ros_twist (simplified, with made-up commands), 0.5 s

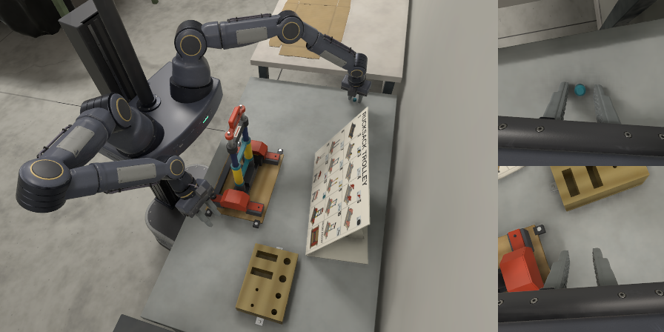R 410 -229 152, 48 0 -88, 0 -100 0, 31. L 549 601 18, 0 26 -97, 100 0 0, 34. Base. Camera 855 -544 1095, -39 46 -80, 84 54 -10

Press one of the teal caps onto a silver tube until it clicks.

right_twist: {linear: {x: 0.000, y: 0.000, z: 0.000}, angular: {x: 0.00, y: 0.00, z: 0.00}}
right_gripper: {position: 0.031}
left_twist: {linear: {x: 0.000, y: 0.000, z: 0.000}, angular: {x: 0.00, y: 0.00, z: 0.00}}
left_gripper: {position: 0.000}
cmd_vel: {linear: {x: 0.000, y: 0.000}, angular: {z: 0.000}}
